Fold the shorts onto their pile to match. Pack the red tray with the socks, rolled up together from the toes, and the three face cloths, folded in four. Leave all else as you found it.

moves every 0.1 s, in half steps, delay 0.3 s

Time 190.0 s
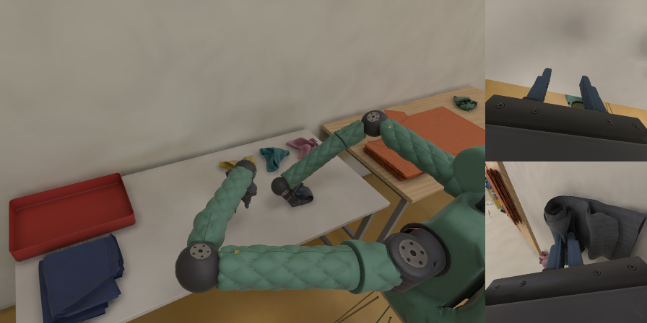C540 R604785535565559548452581465008e667677540 L523754472500600500587500549050e495672351

R496494494
R488494490500502502500
R478494483498500504500e474508487
R475494479496500506503 Le498508508
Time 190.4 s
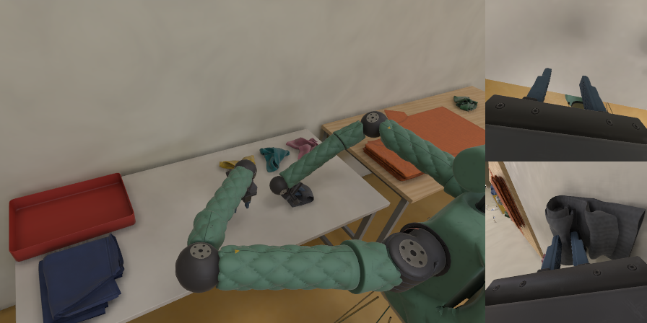C540 R604785535567559545451581467018e667678540 L523753472500600500587500549050e495672351

R476492481496500508500
R484492488494500510506
R494484494492500512500
R502480498490500516505
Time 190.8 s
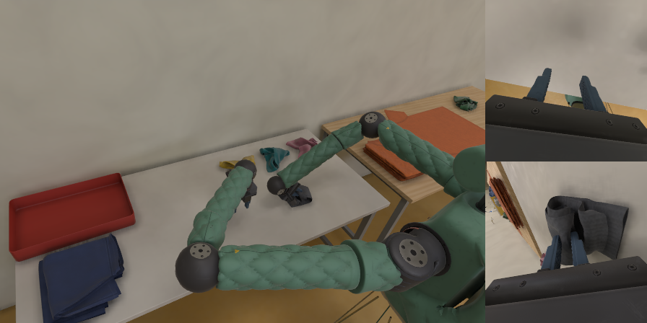C540 R599784532566561543449579466018e664678538 L523753472500600500587500549050e495672351

R504474500485500524500
R504468500481500530506
R502468500479500531500e561488532
R504470500479500531506
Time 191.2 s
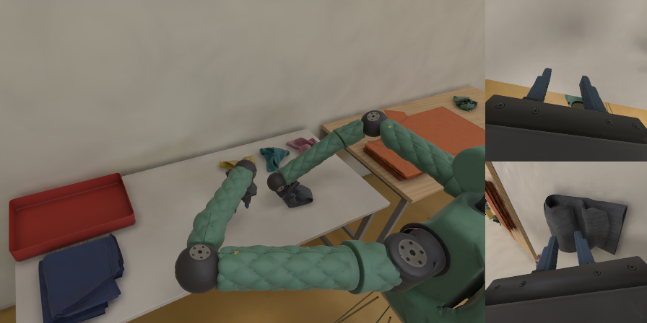C540 R597782531561569540443573462029e668677540 L523753472500600500587500549050e495673351

R506472502479500529500
R512476504479500529507
R518478508479502531500
R524478515479502531506
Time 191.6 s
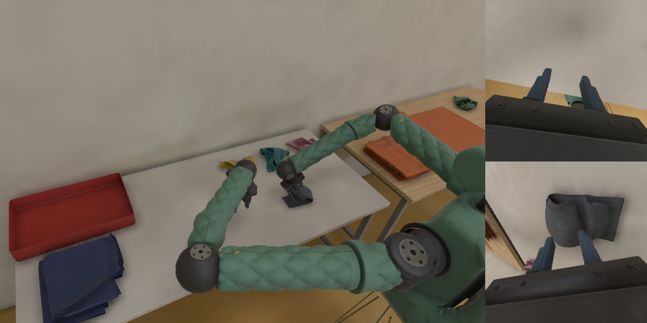C540 R597776531544585529429553453041e682673548 L523753472500600500587500549050e495673351

R530480519479500531500e595520526
R532484517479500531506e596520520
R530486517479500529500 Le498504510
R530492517481500530506e592538514
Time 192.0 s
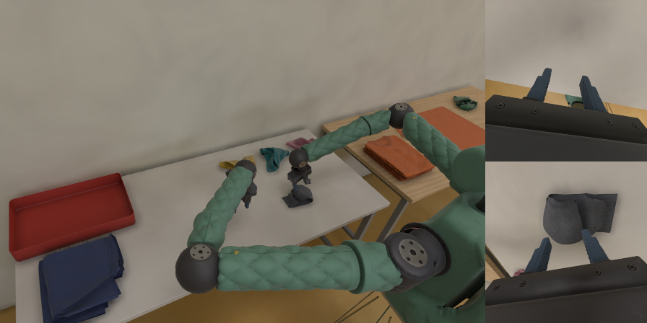C540 R600771533524596516420528448054e702674555 L523754472500600500587500549050e495673351

R524494515483500528500e580544508
R528512513481500526504e578552506
R522514515483500524500 Le498502514
R522520513485500522500e558546499
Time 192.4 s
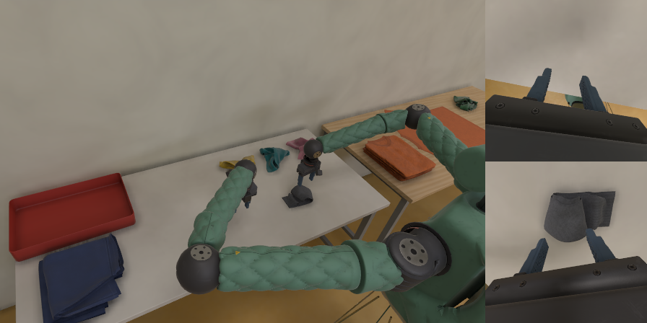C540 R605768537502600502416503445066e724676559 L523753472500600500587500549050e495673350

R514508506492500516500e536534499 Le498490518
R510510500496500506500e512532498
Re490506500
hold
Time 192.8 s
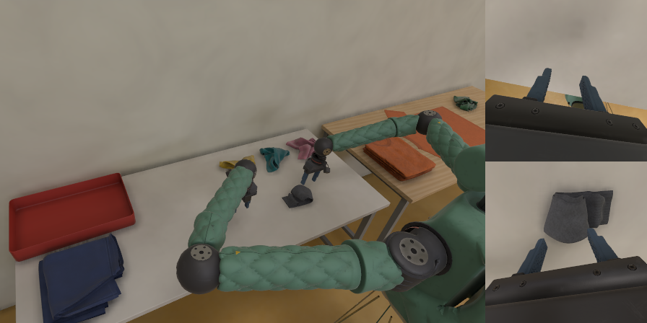C540 R610771540485598491418482446070e740683559 L523753472500600500587500549050e495673350

R502500498500502500494
R506510496500510500500
R508524496500518500489
R510532498500520500500
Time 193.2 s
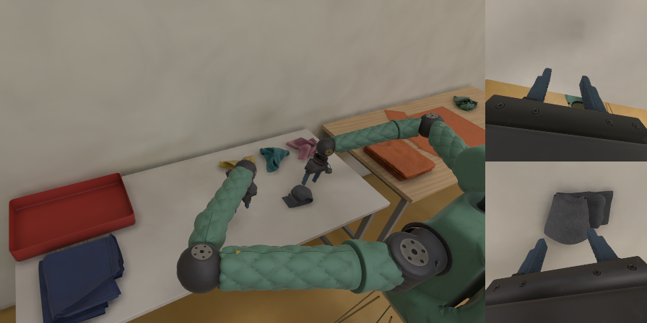C540 R611773540482598489418479446070e742686559 L523754472500600500587500549050e495673350

R508532498500518500496
R506532496500514500500
R504530496500508500500
R504530498500504502500
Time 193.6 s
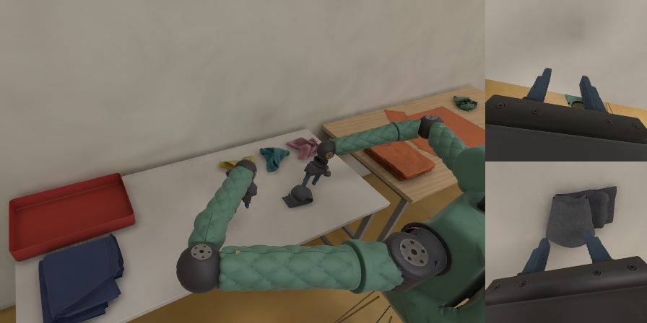C540 R612777539482598490413479455059e743689559 L523753472500600500587500549050e495673351

R504530500500502502496
R504532500e484522498
R502530498500500502497e482520498
R502522498e488520498
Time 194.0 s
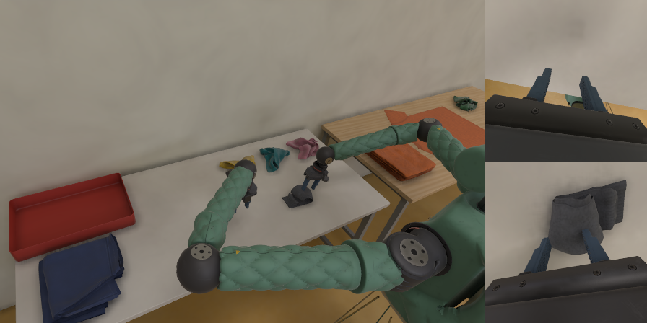C540 R612784539481598492410479461055e743693558 L523753472500600500587500549050e495673350

R502516498500500502496e492520498
R500506498498500504500e494516498
R500504498498500506496e496514498
R498504498498500506500e500516498
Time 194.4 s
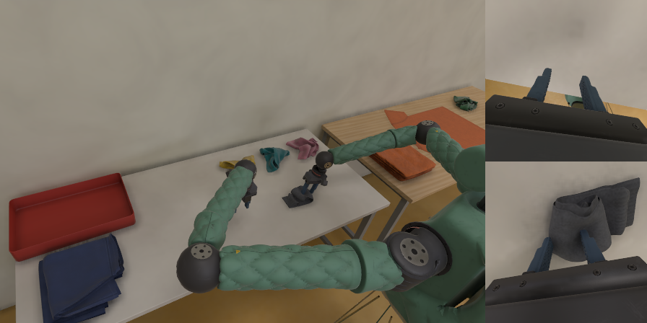C540 R612791539480598491410478462048e743696558 L523753472500600500587500549050e495672351

R498504498496500508495e500516498
R496504498496500508500
R496502496496500508495
R496502496496500508500
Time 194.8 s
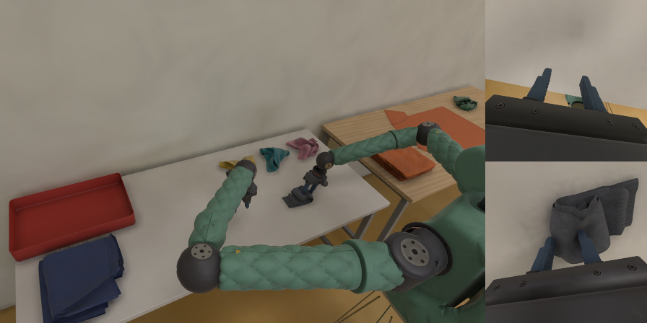C540 R612791539477597490411475462040e744697558 L523753472500600500587500549050e495672351

R498502496498500506491
R498504496498500504500
R498502496500500504490
R498502496500500502500
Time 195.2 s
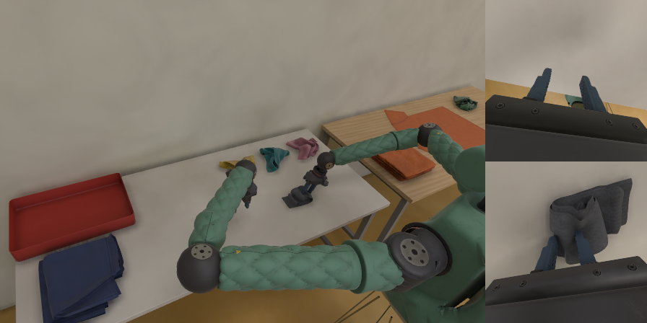C540 R610791538471595488413469463031e746699557 L523754472500600500587500549050e495673351

R498500496500500502494
R498500496
R500502496498500500495
R498502496498500500495
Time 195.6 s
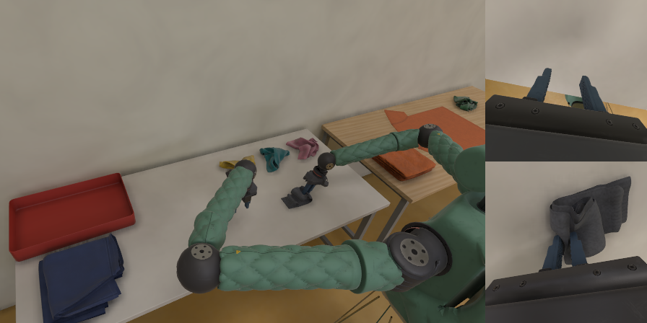C540 R610791538469594487413467463015e747700557 L523753472500600500587500549050e495673351

hold
hold
hold
hold
